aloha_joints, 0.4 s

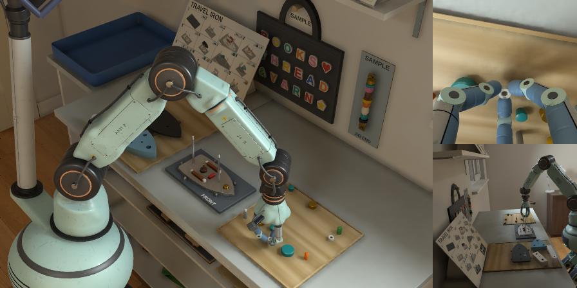R joints 47 28 106 10 40 -124, 309 -356 33, 0 -1 -100, 35 94 -1, 11, tips 0 -13 146, 12 6 146, -13 7 146. Torso joints 245. Base. Camera -560 -1107 1261, 52 58 -62, 75 -66 0
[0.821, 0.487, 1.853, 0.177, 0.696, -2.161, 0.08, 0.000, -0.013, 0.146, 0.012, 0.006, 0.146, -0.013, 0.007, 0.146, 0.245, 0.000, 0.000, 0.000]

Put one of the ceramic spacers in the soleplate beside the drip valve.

[0.685, 0.307, 1.973, 0.142, 0.743, -1.950, 0.00, 0.000, -0.008, 0.144, 0.004, 0.002, 0.142, -0.005, 0.002, 0.142, 0.245, 0.000, 0.000, 0.000]
